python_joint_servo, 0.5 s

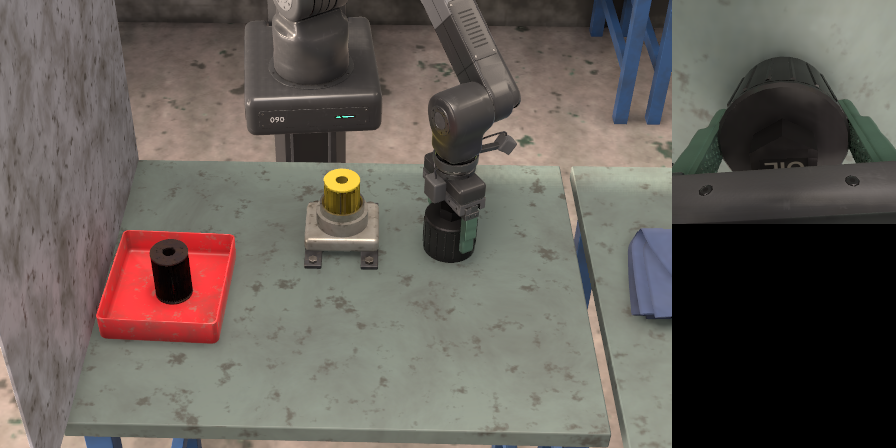R joints -28 49 80 0 50 -85, 566 201 39, 0 0 -100, 92 40 0, 84. Torso joints 432. Camera 1910 -61 1221, -76 4 -65, 6 100 -1
arm.servo_j([-0.497, 0.856, 1.405, 0.003, 0.876, -1.485])
arm.gripper.move(0.084)
torso.move(0.432)

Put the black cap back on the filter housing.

arm.servo_j([-0.486, 0.706, 1.358, 0.002, 1.075, -1.790])
arm.gripper.move(0.073)
